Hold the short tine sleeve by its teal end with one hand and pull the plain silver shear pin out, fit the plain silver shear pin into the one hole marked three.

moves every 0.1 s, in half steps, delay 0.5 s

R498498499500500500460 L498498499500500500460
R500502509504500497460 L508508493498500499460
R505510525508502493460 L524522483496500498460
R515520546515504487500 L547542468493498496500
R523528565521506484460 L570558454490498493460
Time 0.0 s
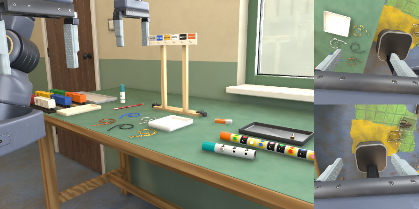C512 R453509360500600500444500417110e380432339 L482500464500600500444500417110e406422473

R527532576525508481460 L584570448488498492463
R527532580526508479460 L588574445488498492500
R527530580527506478470 L588574445488498492500
R527530580527506478500 L586572444488498492500
R527530580527506478500 L586574444488498492500
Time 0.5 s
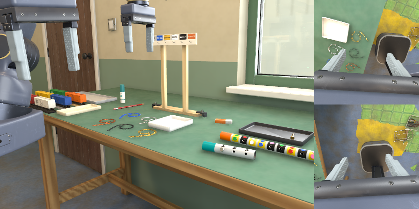C512 R457513368507599509443511419070e381433339 L491508459502600496445497417077e416423472

R528528579527508478500 L583574445488498492500
R527528580527508478500 L582580447487498491500
R526528578527506478500 L579582450487498491500
R525528575526506479500 L570584454488498492500
R522524567523506480500 L554580460490498493500
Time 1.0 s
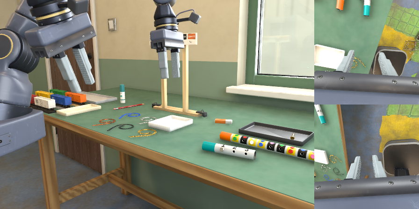C512 R464521388525592530442539428025e385435339 L513527445507599486446492416055e441432467

R516516553519504485500 L534568472493498492500
R510510538514504489500 L517552484
R504504518507502495500 L505526494499500497500
R498502508 L499510497
R499500502501500498500
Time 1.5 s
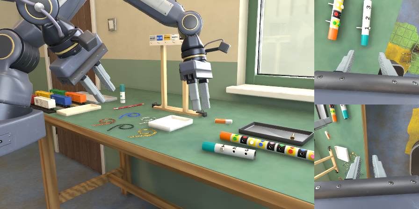C512 R472529409544576548448565444025e393440341 L533550432513596476447486417055e460448463

hold
hold
hold
hold
hold
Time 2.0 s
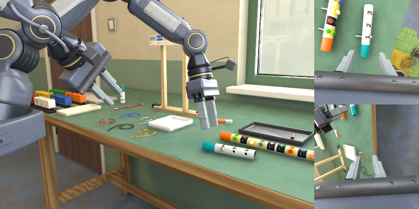C512 R473530413547572551450569448025e396442342 L534556431515596475447486417055e464453462

R496496498 L496496500
hold
L496496498
R496498500
hold
L498502499500500500485
L499522497
L501544494
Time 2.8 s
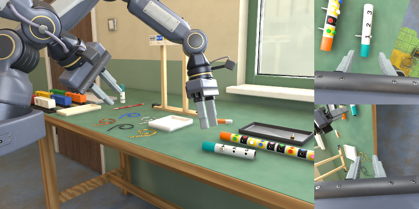C512 R473530413547572551450570448025e396442342 L534556431515596475447486417055e464453462

L502558492
L502556492
L501544494
L500526496
hold
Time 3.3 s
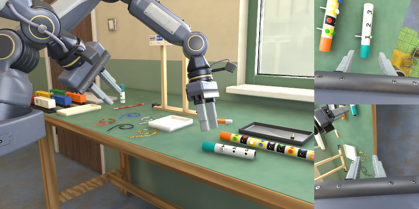C512 R473530413547572551450570448025e396442342 L535562430514596475447486417040e466456462

hold
L497498501500502500460
hold
L498498499500500500500
hold
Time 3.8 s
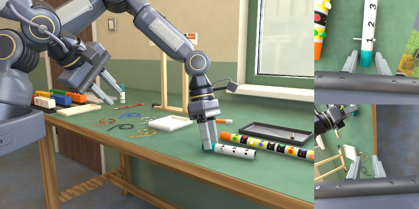C512 R473530413547572551450570448025e396442342 L535570429514596475447486417040e470462461

hold
hold
hold
R503504513504500497500 L497482501
R511512532508502493500 L496460503
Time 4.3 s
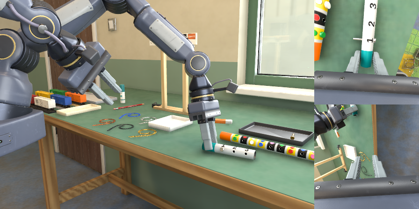C512 R473530413547572551450570448025e396442342 L535570429514596475446486417024e470462461

R522522560515504487500 L487436518501508498500
R530530582522506482500 L465424543501522498500
R538538595526508479500 L447434570498532499500
R540538598527508478500e567576554 L437458585498534499500
R546536597528508476500e565588553 L431480593500536500500
R552536593529506477500e565608548 L428486596500536500500
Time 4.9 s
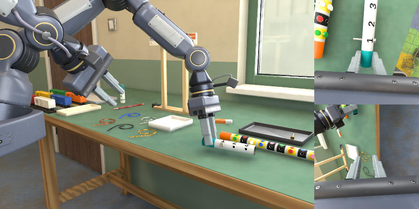C512 R477533421552565555454576455025e400445345 L534562431513596475443487419024e468458462

R560534581526506479500e556614539 L430486590500534500500
R565528566522506482500e545612536 L436488584500532500500
R556520544515504487500 L449490566500526500500
R543514526508502493500 L462492548500518500500
R523506512 L479494523500510500500
